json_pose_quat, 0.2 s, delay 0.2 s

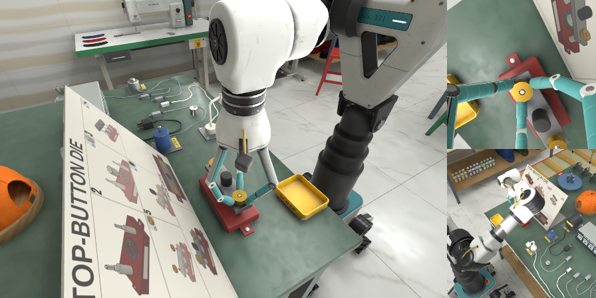R 546 84 82, 0 0 -100, 44 -90 0, 25, tips 0 -18 199, 17 9 199, -16 10 200. Base. Camera 712 309 444, -38 -65 -65, -85 52 -2
{"arm": {"position": [0.546, 0.084, 0.082], "rotation": [0.001, -0.974, -0.225, 0.001], "gripper": 0.025, "thumb": [0.000, -0.018, 0.199], "index": [0.017, 0.009, 0.199], "middle": [-0.016, 0.010, 0.200]}, "base": [0.000, 0.000, 0.000]}

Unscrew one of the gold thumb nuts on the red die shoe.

{"arm": {"rotation": [0.002, -0.854, -0.520, 0.000], "gripper": 0.009, "thumb": [0.000, -0.005, 0.195], "index": [0.002, 0.001, 0.193], "middle": [0.001, -0.001, 0.193]}}
